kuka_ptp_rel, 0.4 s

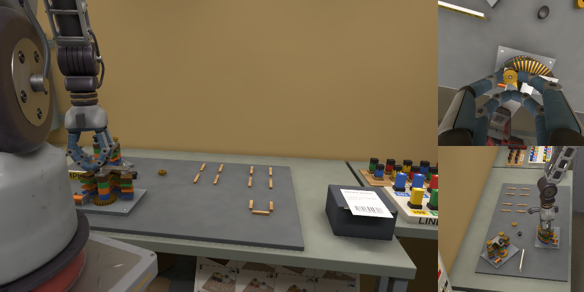R joints -35 33 123 0 25 95, 603 255 114, -1 -1 -100, 49 -87 0, 18, tips 19 -18 146, 18 17 146, -18 5 142, -18 -5 143. Torso joints 498. Base. Camera 84 -312 388, 87 38 -31, 40 -92 1

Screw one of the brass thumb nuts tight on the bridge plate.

PTP_REL {A1 -0.38, A2 0.03, A3 -0.30, A4 -0.56, A5 0.56, A6 7.59}
GRIP(3.5)
